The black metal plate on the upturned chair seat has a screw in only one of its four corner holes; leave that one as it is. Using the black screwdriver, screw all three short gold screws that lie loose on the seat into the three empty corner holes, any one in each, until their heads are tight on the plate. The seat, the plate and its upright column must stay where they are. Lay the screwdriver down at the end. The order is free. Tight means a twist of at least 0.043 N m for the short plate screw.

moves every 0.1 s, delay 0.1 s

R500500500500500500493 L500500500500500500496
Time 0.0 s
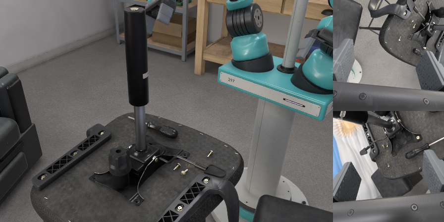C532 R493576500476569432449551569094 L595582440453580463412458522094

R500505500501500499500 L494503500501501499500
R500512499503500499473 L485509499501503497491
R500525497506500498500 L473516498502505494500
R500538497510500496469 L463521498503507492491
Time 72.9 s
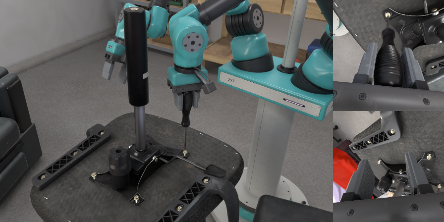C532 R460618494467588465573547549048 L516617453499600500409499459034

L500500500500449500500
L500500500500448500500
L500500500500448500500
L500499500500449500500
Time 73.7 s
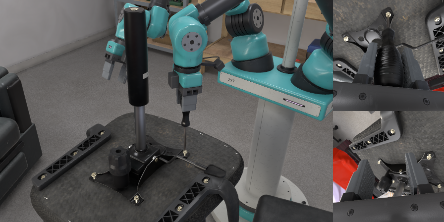C532 R460618494467588465573547549048 L516617453500600499538499407034

L500500500499448500500
L499500500500447500500
L500499500500446500500
L500499500500447500500
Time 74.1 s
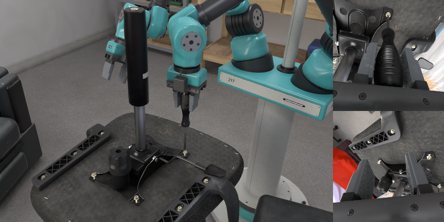C532 R460618494467588465573547549048 L516617453500600499593499462034

L500500500500446500500
L500500500500446500500
L500499500499447500500
L500499500499446500500
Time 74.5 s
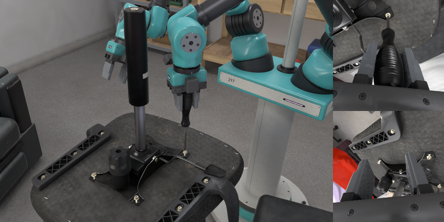C532 R460618494467588465573547549048 L516617453501600500592499540034

L500500500500447500500
L500500500500449500500
L500503500500467500500
L500505500500488500500
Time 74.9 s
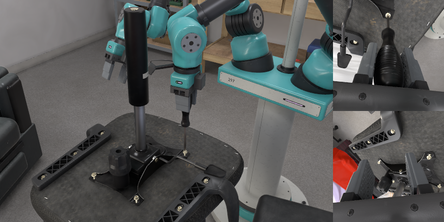C532 R460618494467588465573547549048 L516617453501600501535499594034

L500504500
hold
hold
L500502500500522500500
L500502500500545500500
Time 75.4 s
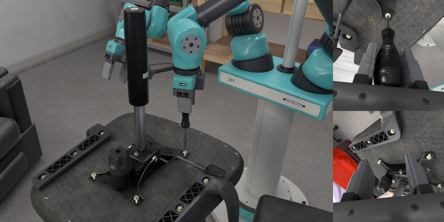C532 R460618494467588465573547549048 L516618453501600501525499597034

L500502500500554500500
L500502500500555500500
L500502500500556500500
L500502500500556500500
